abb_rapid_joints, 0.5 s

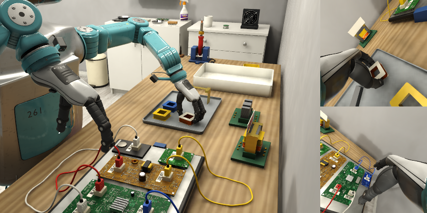R joints 122 49 -75 127 78 -97 76, 488 -172 235, 0 0 -100, 100 0 0, 96, tips 15 -12 123, 21 106 124, 4 106 125. L joints 93 92 -92 129 59 -47 38, 466 366 23, 0 0 -100, -98 18 0, 49, tips 15 -15 124, 21 -79 126, 4 -79 125. Torso joints 165. Base. Camera 848 -512 516, -45 79 -43, 87 49 0
T_ROB_R: MoveAbsJ [121.5,48.6,-75.4,126.8,78.2,-97.0,75.7], vmax, fine, tool0;
T_ROB_R: g_MoveTo 96.0;
T_ROB_R: Set_thumb [15.0,-12.0,123.1];
T_ROB_R: Set_index [21.2,105.6,124.3];
T_ROB_R: Set_middle [4.0,106.3,125.3];
T_ROB_L: MoveAbsJ [93.5,91.8,-92.2,128.7,59.2,-47.4,38.0], vmax, fine, tool0;
T_ROB_L: g_MoveTo 49.1;
T_ROB_L: Set_thumb [15.2,-15.2,124.4];
T_ROB_L: Set_index [20.9,-79.0,125.5];
T_ROB_L: Set_middle [3.8,-79.4,125.2];
Set_torso [165.3];
Set_base [0.0,0.0,0.0];

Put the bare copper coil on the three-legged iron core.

T_ROB_L: MoveAbsJ [97.0,93.0,-86.5,129.8,67.5,-53.8,33.8], vmax, fine, tool0;
T_ROB_L: g_MoveTo 34.1;
T_ROB_L: Set_thumb [16.3,-35.5,120.4];
T_ROB_L: Set_index [21.0,-65.6,123.4];
T_ROB_L: Set_middle [3.9,-71.6,123.1];
Set_base [-0.1,0.2,0.0];
